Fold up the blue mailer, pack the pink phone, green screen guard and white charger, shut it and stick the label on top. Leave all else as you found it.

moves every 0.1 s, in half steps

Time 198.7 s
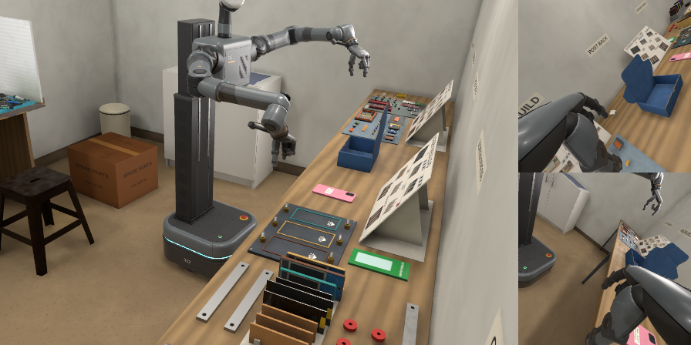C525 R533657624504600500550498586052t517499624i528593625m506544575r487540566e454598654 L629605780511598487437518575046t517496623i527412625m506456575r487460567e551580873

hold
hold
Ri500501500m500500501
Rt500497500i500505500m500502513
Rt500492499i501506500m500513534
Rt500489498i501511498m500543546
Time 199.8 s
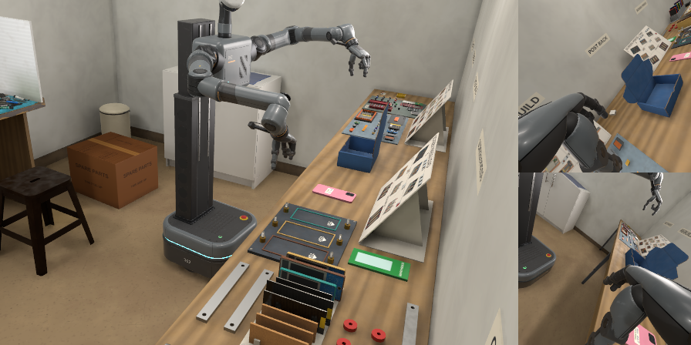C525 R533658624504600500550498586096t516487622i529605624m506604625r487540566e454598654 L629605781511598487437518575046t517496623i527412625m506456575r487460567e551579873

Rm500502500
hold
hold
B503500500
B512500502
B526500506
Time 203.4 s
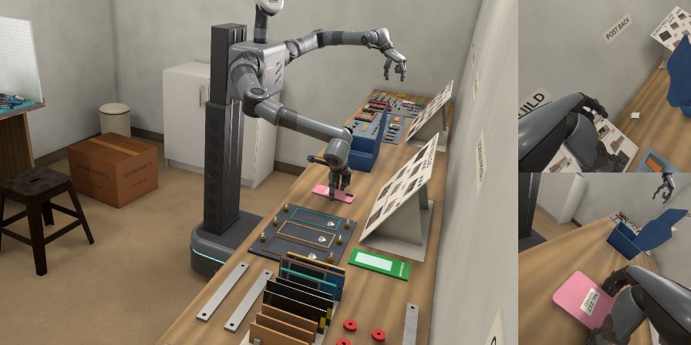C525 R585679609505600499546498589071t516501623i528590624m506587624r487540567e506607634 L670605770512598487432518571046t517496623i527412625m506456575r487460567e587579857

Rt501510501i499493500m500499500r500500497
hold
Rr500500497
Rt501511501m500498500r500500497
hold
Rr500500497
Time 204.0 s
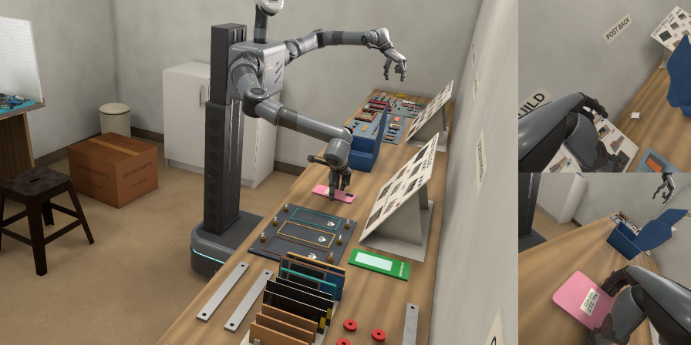C525 R585678609505600499546499589070t516501623i527588624m506587625r487541562e506607634 L670605771512598487432518571046t517496623i527412625m506456575r487460567e587579857

hold
Rr500500497
hold
R498512500
R498508500r500501498
R498502500
R498498500
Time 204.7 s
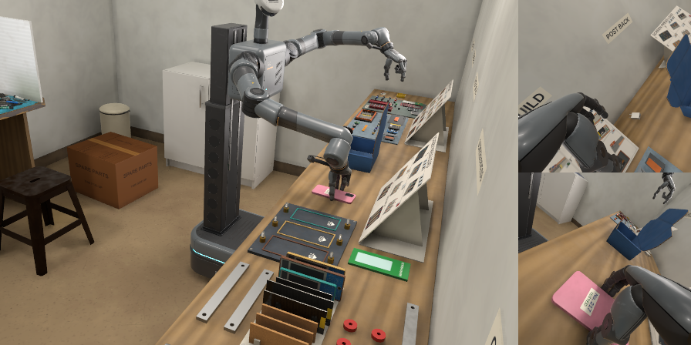C525 R585678609504600499545499589069t516502624i527587624m506587625r487541557e506607634 L670605770512598487432518571046t517496623i527412625m506456575r487460567e587579857

Rm500497499r500501499
R500498502
R500492502e502490498
R500486500
R500476498
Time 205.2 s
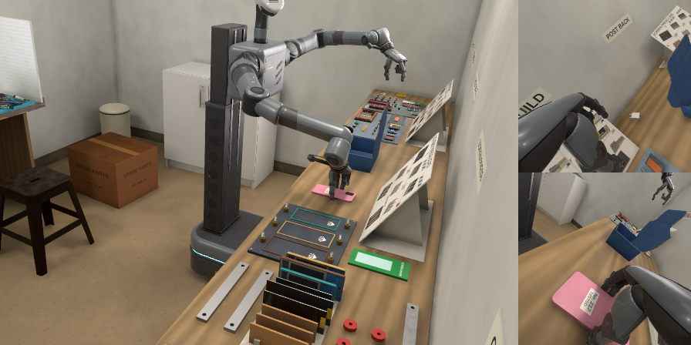C525 R585677609504600500545498589068t516503624i527587624m506587624r486542557e506606633 L671605770512598487432518571046t517496623i527412625m506456575r487460567e587579857

R500466500
R500446500
R500430502
R501412506
R504404516500502500500
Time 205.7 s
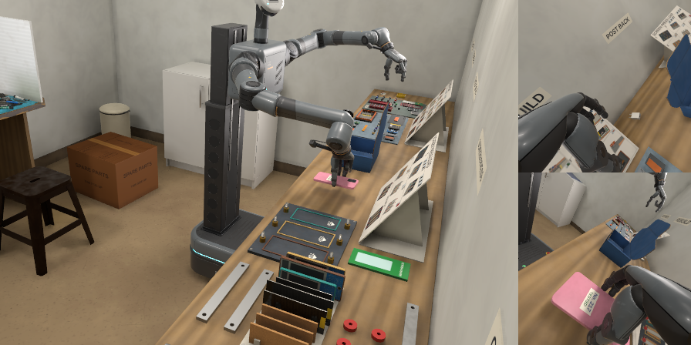C525 R585662609504600500545498589068t516503624i527587624m506587624r486542557e502599632 L671605770512598487432518571046t517496623i527412625m506456575r487460567e587579857

R510420531500514500500e471458492
R517446546502526500500 Le500502500
R521462560502534500500
R524472569500536500500
R525480573500538500500
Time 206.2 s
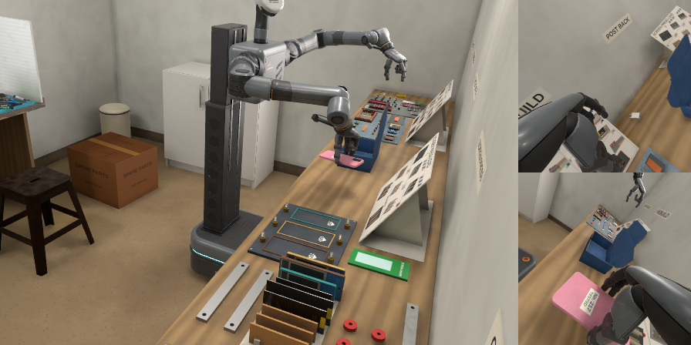C525 R589647620504600499563498578068t516503624i527587624m506587624r486542557e492589631 L671605770512598487432518571046t517496623i527412625m506456575r487460567e587579857

R525478573500538500500
R525478573502536500500
R527480573502536498500
R527484573500538498500
R525484573500538500500
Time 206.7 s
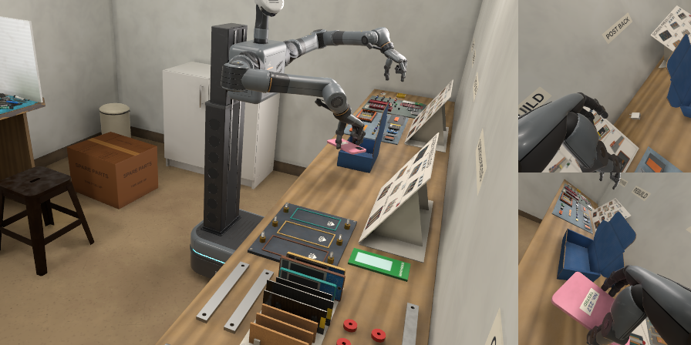C525 R596642640504600498585498552068t516503624i527587624m506587624r486542557e486584631 L671605770512598487432518571046t517496623i527412625m506456575r487460567e587579857

R525488575502536500500
R527492575502536500500
R527496573500538498500
R526500571500538498500t500508500m500497500r500501500
R527502573502538498500
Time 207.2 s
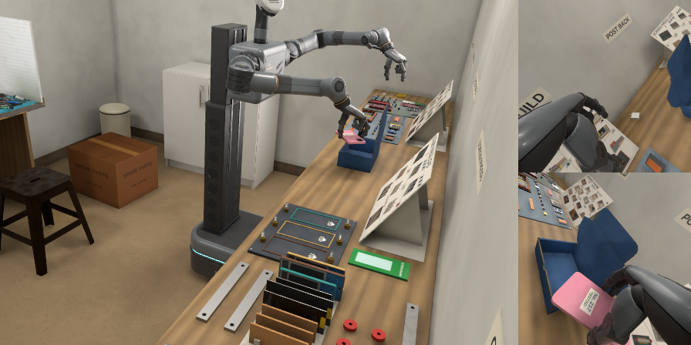C525 R603641662502600496599498517068t516503624i527587624m506587624r486542556e492587631 L670605770512598487432518571046t517496623i527412625m506456575r487460567e587579857

R527504573500538500500
R527506573500538500500
R527506575500538498500e577536513
R527506573500538498500e584532520
R526508571500536498500e585530526
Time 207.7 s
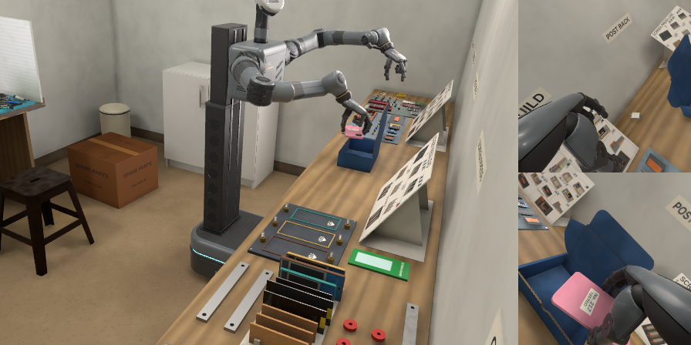C525 R610642682501600496598498481068t516503624i527587624m506588624r486543556e512597634 L671605770512598487432518571046t517496623i527412625m506456575r487460567e587579857

R524518567500532500500e581532533
R525528559500528500500e574530536
R522546543500516500500e553530531
R520558527
R510540515
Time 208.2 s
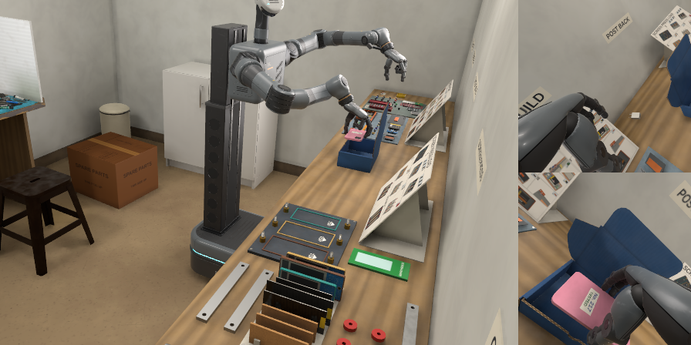C525 R617652696500600495593498462068t516503624i527587624m506588624r486543557e529605642 L671605770512598487432518571046t517496623i527412625m506456575r487460567e587580857

R503514504
hold
hold
R511518494
R521538491
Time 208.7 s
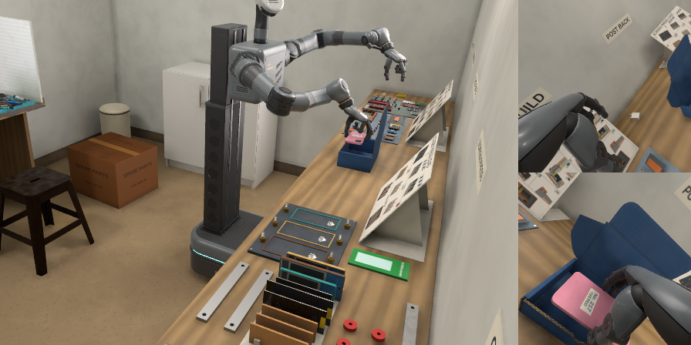C525 R618656696501600495593498462068t516503624i527587624m506588624r486543557e529607643 L670605770512598487432518571046t517496623i527412625m506456575r487460567e587579857

R519544493
R510540497
R502536498
R498538500
R500544500e497516505
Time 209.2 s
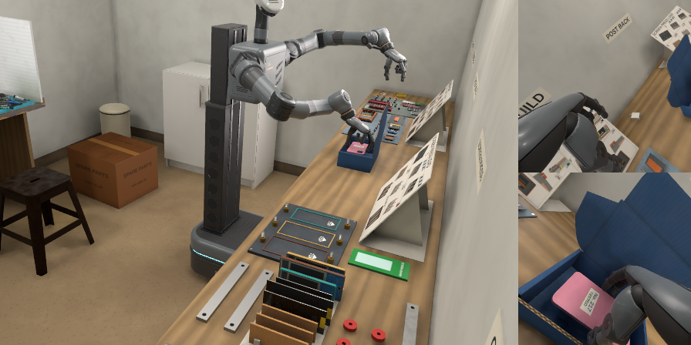C525 R621667695500600495593498462068t516503624i527587624m506588624r486543557e529613645 L670605770512598487432518571046t517496623i527412625m506456575r487460567e587579857

R500546500e497516505
R500540500e499514504
R498530500
R498522500
R500514500
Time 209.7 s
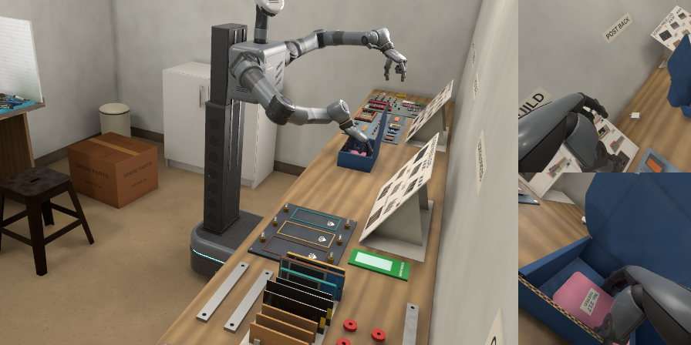C525 R621677695500600495593498462068t516503624i527587624m506588624r486543557e529616646 L671605770512598487432518571046t517496623i527412625m506456575r487460567e587579857

R500508500
hold
hold
R500500500
hold
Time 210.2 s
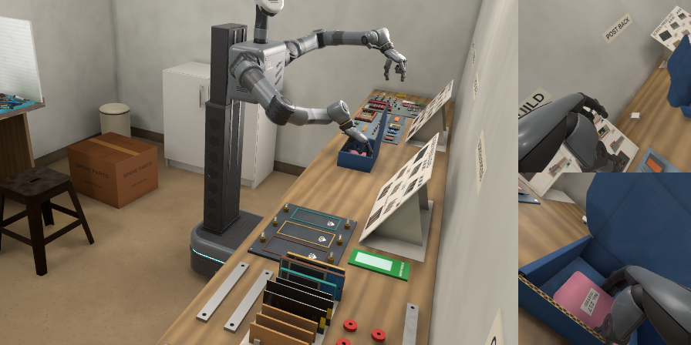C525 R621677695500600496593499462068t515503623i527587624m506588624r486543557e529617646 L670605770512598487432518571046t517496623i527412625m506456575r487460567e587579857

hold
hold
R500498500500500500500
hold
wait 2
Rt502508500i500495500m500496500
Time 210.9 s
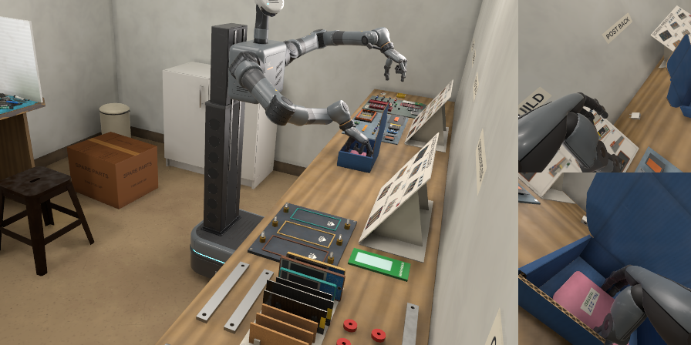C525 R621677695500600496593498462068t515503623i527587624m506588624r486543557e529617646 L671605770512598487432518571046t517496623i527412625m506456575r487460567e587579857

R500500500t501504500i500498500m500498500
Rt499500500i500501500m500501500
Rt499499500
Rt499498500i500502500m500502500
Rt500498500i500502500m500502500
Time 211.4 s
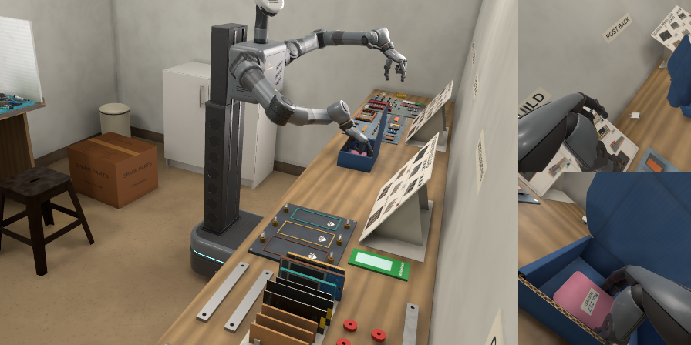C525 R621677695500600496593498462072t515501623i527589624m506589624r486543557e530617646 L671605770512598487432518571046t517496623i527412625m506456575r487460567e587579857

Rt500496500i500504500m500504500
Rt500496500m500504500
hold
Rt500497500i500501500
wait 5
R498490500t501499500
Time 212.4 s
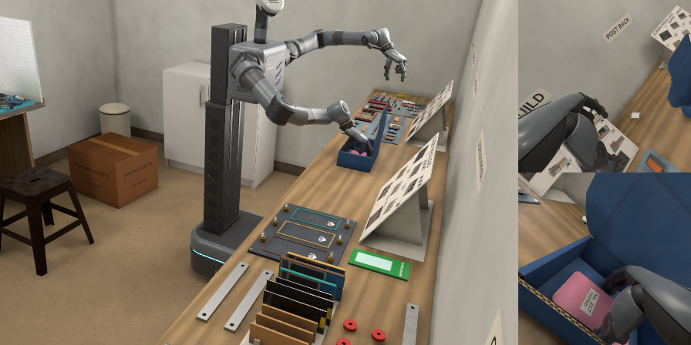C525 R621677695500600496593498462080t515497624i528593624m506593624r486543557e529617646 L671605770512598487432518571046t517496623i527412625m506456575r487460567e587579857

R498474500
R498458498
R498448500
R496436503
R494422503t500502500i500502500m500501500r500499503e502462488
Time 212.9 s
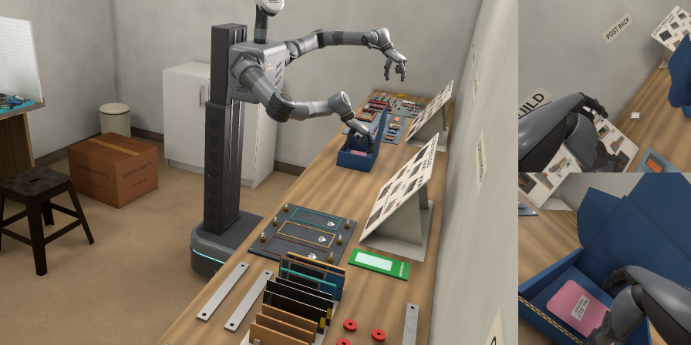C525 R620666695500600496593498462080t516496624i528593624m506593624r486543557e529612645 L671605770512598487432518571046t517496623i527412625m506456575r487460567e587579857

R489414495500498500500r500498504e494458483
R482414484500494500500t500502500r500499505e480456477
R469422466500488500500t501501500r500499505e459452467
R458430447500482500500r500499505
R452436434500476500500r500499504
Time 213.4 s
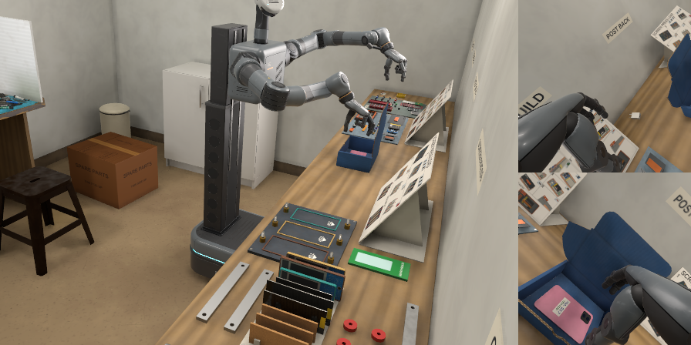C525 R614644688501600496596497471079t517499624i528595624m506594624r487541563e520600637 L671605770512598487432518571046t517496623i527412625m506456575r487460567e587580857

R451440428500474502500r500499503
R451442426500476502500
R451442426500476500500m500501500
R453446424500476500500t500494500i500505500m500507500
R454450420500476502500t500489498i501510499m500512500
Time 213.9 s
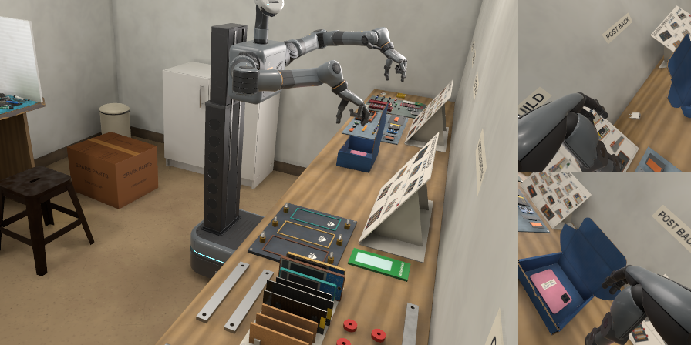C525 R601629668502600496600497494082t517497624i528596624m506596625r487540566e493585631 L671605770512598487432518571046t517496623i527412625m506456575r487460567e587580857

R456458415500476502500
R459462411500478500500
R462468406500478500500
R464472406500480502500i500501500
R464474406500480502500i500501500
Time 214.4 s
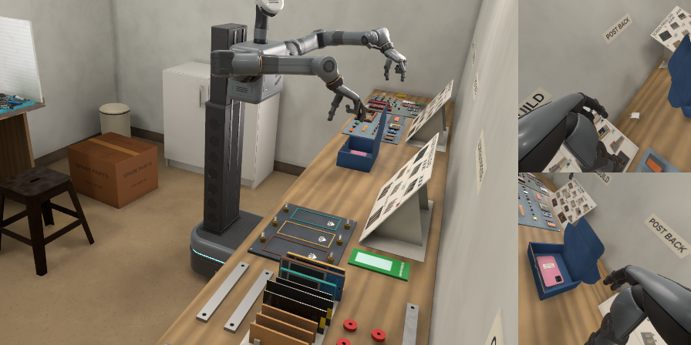C525 R591619646503600496599497513096t517488622i529604624m506606625r487540566e475574635 L670605770512598487432518571046t517496623i527412625m506456575r487460567e587580857

R464474406500478502500
R464476406500478500500
R464476406500480500500
R464476404500480502500e512498496
R464474404498478502500
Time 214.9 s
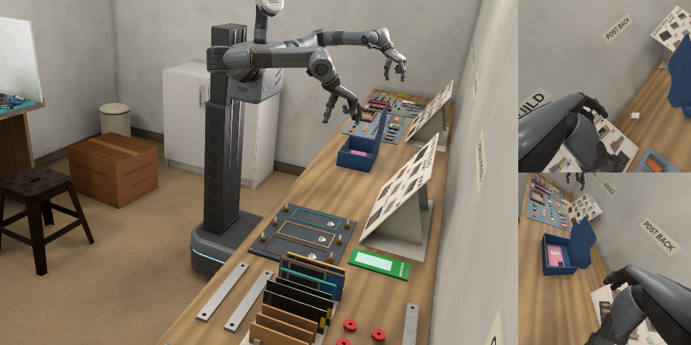C525 R581612618504600498594497533096t517488622i529605624m506606625r487540566e473572636 L670605770512598487432518571046t517496623i527412625m506456575r487460567e587580857

R464474406498478500500
R464476406500480500500
R466474404500480500500
R466474404498480502500
R474484429498486502500
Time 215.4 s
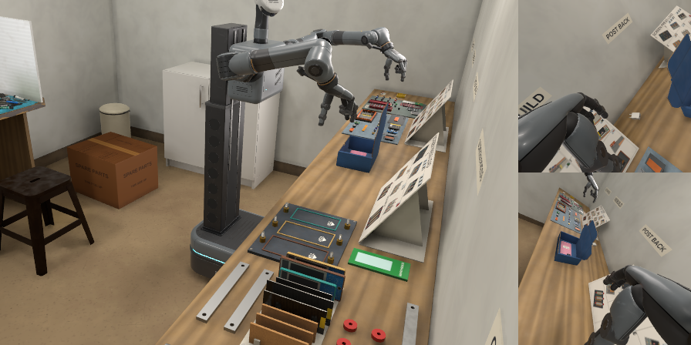C525 R571604592504600498586497551096t517488622i529605624m506606625r487540566e485576633 L670605770512598487432518571046t517496623i527412625m506456575r487460567e587579857

R488494469
R497498494498498502500
hold
hold
hold
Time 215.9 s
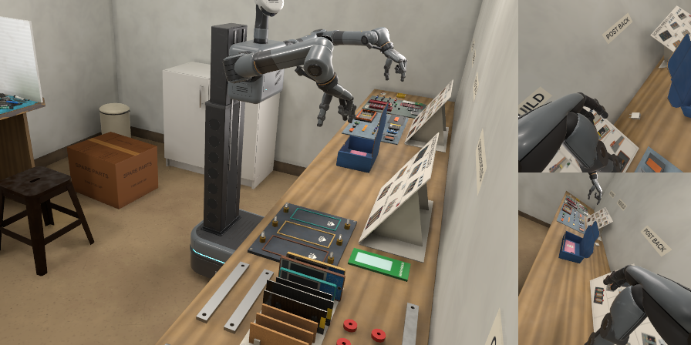C525 R570604588504600498584498554096t517488622i529605624m506606625r487540566e489577632 L670605770512598487432518571046t517496623i527412625m506456575r487460567e587579857

hold
hold
hold
hold
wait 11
B500500503
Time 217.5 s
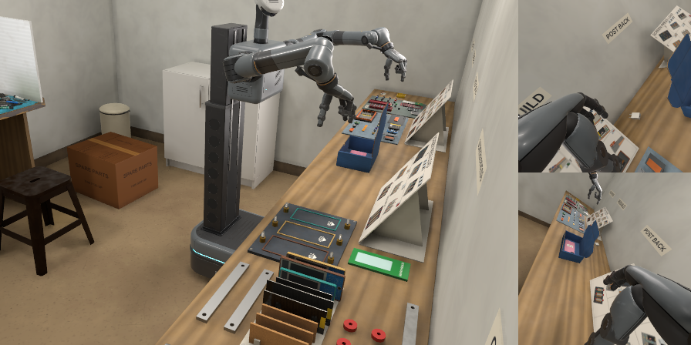C525 R570604588503600498584498554096t517488622i529605624m506606625r487540566e489577632 L670605770512598487432518571046t517496623i527412625m506456575r487460567e587579857

B501500509
B501500517
B502500525
R503498504 L501502504 B503500532
R503498504 B503500538
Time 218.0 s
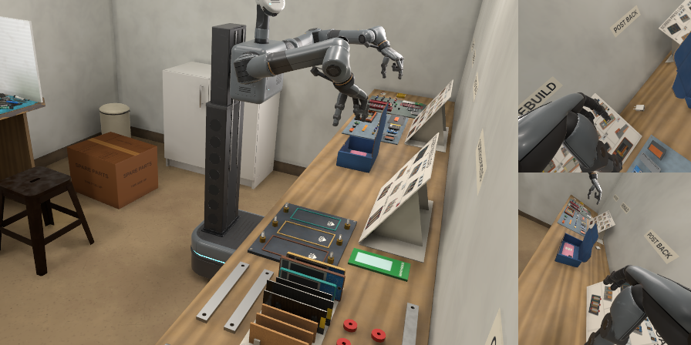C525 R585604594504600498579498561096t517488622i529605624m506606625r487540566e498577631 L670605784513598489426518565046t517496623i527412625m506456575r487460567e581579863

B503500543
B504500548
L500498502 B505500554
R502500502 L500500502 B505500560
B505500565
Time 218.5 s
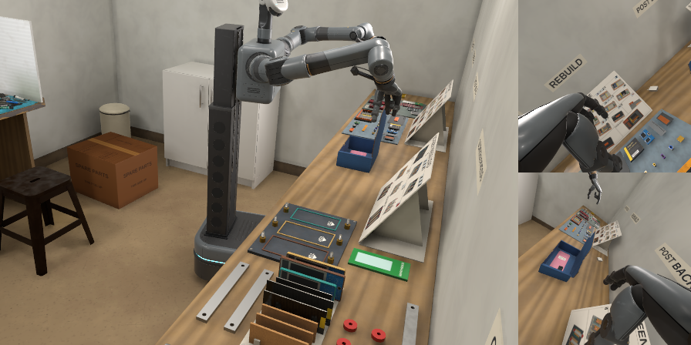C525 R619604614504600499566498575096t517488622i529605624m506606625r487540566e525577633 L665605817515598491415518549046t517496623i527412625m506456575r487460567e562579876

B505500570
L498498502 B506500574
B506501577
L500500502 B506501579
R502500502 B507501582
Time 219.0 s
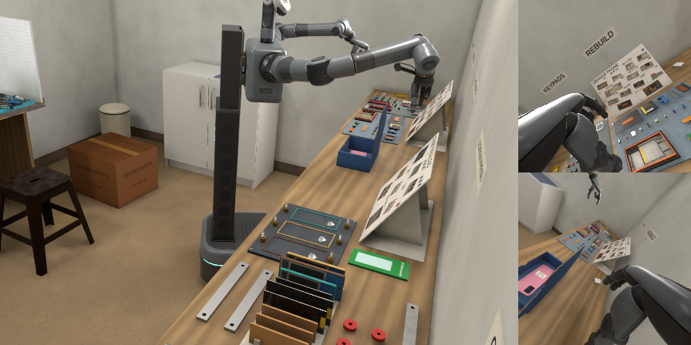C525 R659604654504600500542498591096t517488622i529605624m506606625r487540566e562577645 L645605861517598496404518523046t517496623i527412625m506456575r487460567e531579889

B507501584
B507501585
B507501585
B507501585
B507501585
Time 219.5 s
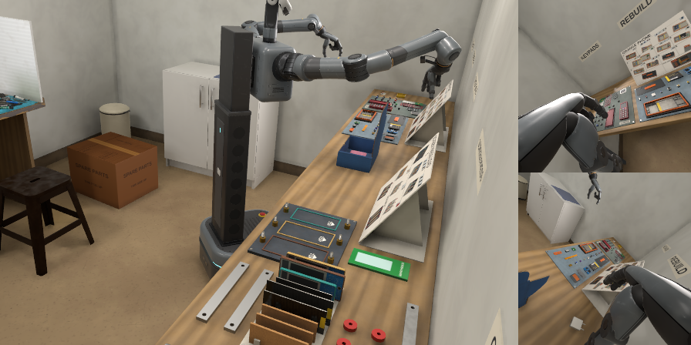C525 R689604709504600501511498599096t517488622i529605624m506606625r487540566e600577671 L610605902518598501402518492046t517496623i527412625m506456575r487460567e494579892

B506501584
L498500500 B506501581
B506501579
R498498498 B506501576
B506501572
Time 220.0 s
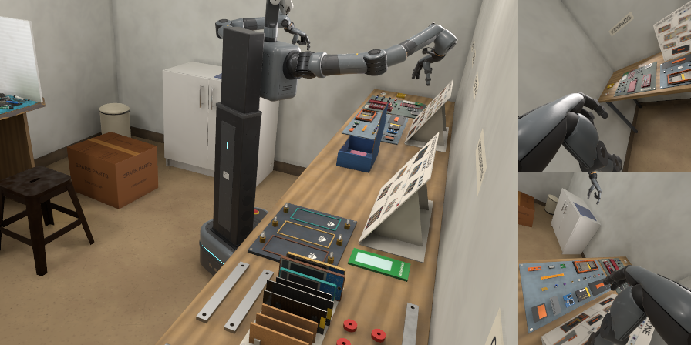C525 R698604762503600502484498599096t517488622i529605624m506606625r487540566e626577705 L571605927517598506408518466046t517496623i527412625m506456575r487460567e458579884

R500500498 B506501567
B505501563
L502498498 B504501558
B504501553
R499498496 B504501548
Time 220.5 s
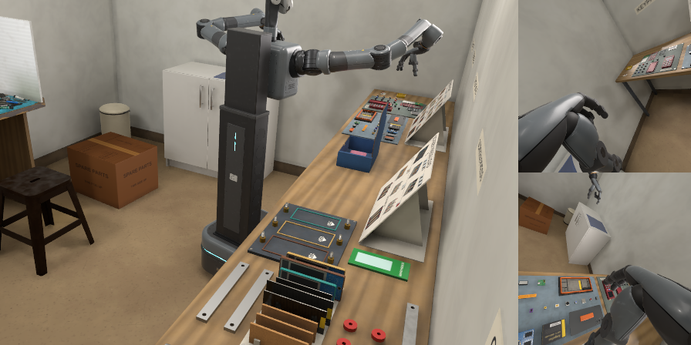C525 R695604812502600503460498592096t517488622i529605624m506606625r487540566e638577736 L530605939515598510419518444046t517496623i527412625m506456575r487460567e433579871

B503501542
L502500500 B503501535
B502500528
B501500522
R501500496 B501500516
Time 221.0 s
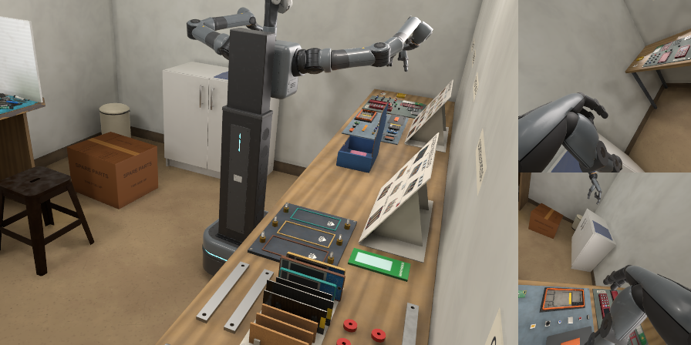C525 R690604832502600503450498587096t517488622i529605624m506606625r487540566e642577753 L513605941513598512426518435046t517496623i527412625m506456575r487460567e422579862

L504498497 B501500509
L504500499 B499500503
B495500500
B489500501
B482500503
